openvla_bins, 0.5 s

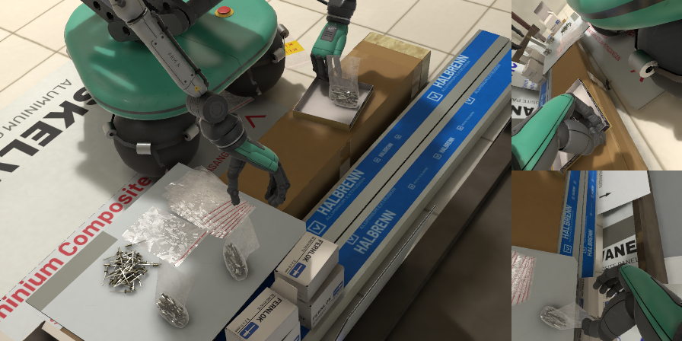R -5 49 1388, -8 90 43, 94 -8 34, 51, tips 15 14 124, 21 80 125, 4 80 125, -12 80 122, -27 83 109. L 179 -244 1890, 16 71 68, 56 -64 54, 0, tips 16 -40 124, 21 -53 125, 4 -51 125, -13 -49 121, -28 -49 110. Camera 1255, -6 -72 -69

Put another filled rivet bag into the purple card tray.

122 142 118 128 130 132 137 128 128 128 128 128 128 128 128 128 128 128 128 128 128 128 128 128 128 128 128 128 0 128 128 128 128 128 128 128 128 128 128 128 128 128 128 128
